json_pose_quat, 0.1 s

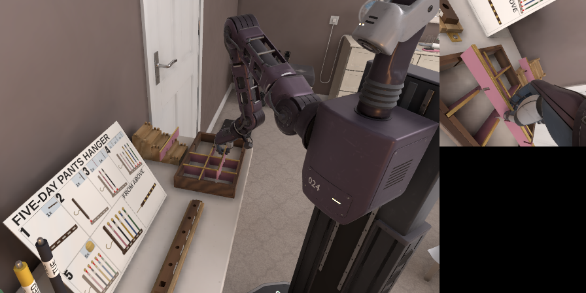R 64 -474 853, -26 -22 -94, 77 -63 -7, 0, tips 14 33 105, 19 47 104, 4 46 102, -8 33 56, -18 33 50. Base. Camera 585 283 1467, -46 -70 -54, -85 52 6
{"arm": {"position": [0.064, -0.474, 0.853], "rotation": [0.044, 0.887, 0.427, -0.171], "gripper": 0.000, "thumb": [0.014, 0.033, 0.105], "index": [0.019, 0.047, 0.104], "middle": [0.004, 0.046, 0.102], "ring": [-0.008, 0.033, 0.056], "little": [-0.018, 0.033, 0.050]}, "base": [0.000, 0.000, 0.000]}

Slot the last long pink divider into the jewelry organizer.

{"arm": {"position": [0.066, -0.474, 0.853], "rotation": [0.040, 0.889, 0.424, -0.168], "thumb": [0.014, 0.046, 0.100], "index": [0.018, 0.041, 0.102], "middle": [0.004, 0.041, 0.100], "little": [-0.018, 0.033, 0.049]}}
